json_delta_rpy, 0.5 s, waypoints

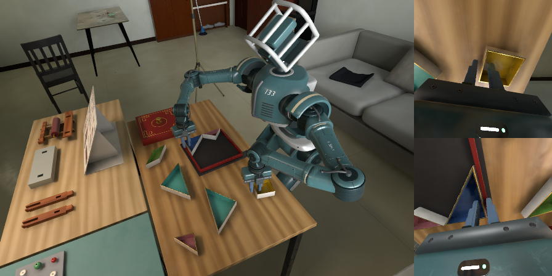R 464 -143 41, 0 0 -100, 100 5 0, 16. L 291 251 27, -1 -1 -100, -97 22 1, 24. Base. Camera 674 811 858, -25 -73 -63, -92 38 -8

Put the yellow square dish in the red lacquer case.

{"right": {"position": {"x": 0.1, "y": 0.1, "z": 0.3}, "rotation": {"roll": -0.1, "pitch": 0.0, "yaw": 0.0}}, "left": {"grip": 0.00}, "base": {"forward": -0.2, "left": -0.1, "turn_left": 0.0}}
